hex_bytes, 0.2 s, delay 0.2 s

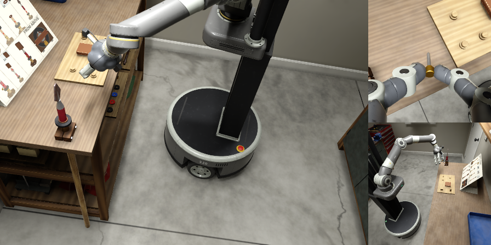R -224 881 927, -47 82 33, 54 -3 84, 8, tips 0 -17 176, 30 95 176, 0 15 178, -30 95 176. Base. Camera 1914, 9 77 63, 99 -12 0

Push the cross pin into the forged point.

7A56206B28B7981768FFF800800800800800800800800800800800800800800800
